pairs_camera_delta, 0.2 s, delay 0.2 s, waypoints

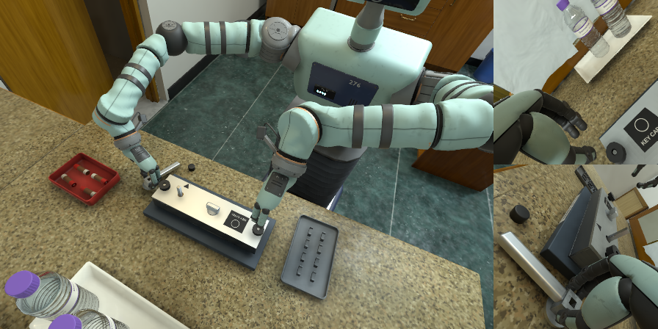R -271 44 726, -18 70 69, 77 54 -34, 16, tips 13 25 104, 20 53 106, 5 53 105. L 34 103 548, -8 62 78, 43 -68 59, 20, tips 12 -23 105, 20 -56 106, 5 -56 106. Base. Camera 646, 8 -61 -79

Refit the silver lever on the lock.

R: position x=+3 y=-17 z=-23 grip=-14 thumb thumb_x=+3 thumb_y=+27 thumb_z=-11 index index_x=-2 index_y=-15 index_z=-5 middle middle_x=-1 middle_y=-13 middle_z=-6 | L: position x=+0 y=-1 z=+0 grip=+1 thumb thumb_x=+0 thumb_y=+0 thumb_z=+0 index index_x=+1 index_y=+0 index_z=-1 middle middle_x=+0 middle_y=+0 middle_z=+0 | base forward=+0 left=+0 turn_left=+0.0
